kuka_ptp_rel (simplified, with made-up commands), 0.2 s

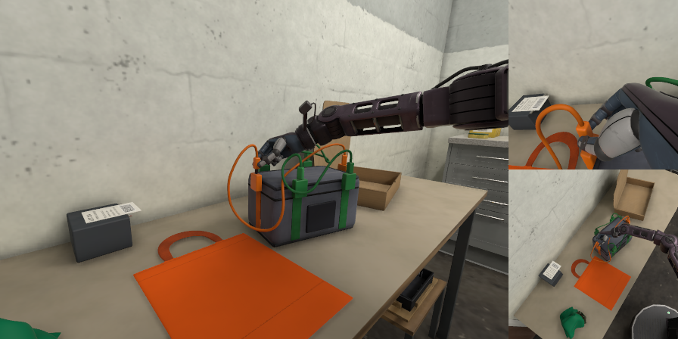R joints 49 78 -55 58 134 -35 9, 541 -531 191, 49 63 -60, 77 -64 -4, 3, tips 13 28 104, 13 50 105, 6 37 53, -8 35 47, -18 35 43. Torso joints 632. Base. Camera 352 44 314, 32 -92 -22, -94 -33 1

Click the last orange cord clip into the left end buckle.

PTP_REL {A1 -0.95, A2 -0.43, A3 0.35, A4 -0.40, A5 0.83, A6 0.38, A7 -1.05}
GRIP(0.0)
SET_thumb({thumb_x -0.2, thumb_y 3.3, thumb_z -1.8})
SET_index({index_x 0.5, index_y -4.1, index_z -2.5})
SET_ring({ring_x 0.1, ring_y 1.3, ring_z -1.2})
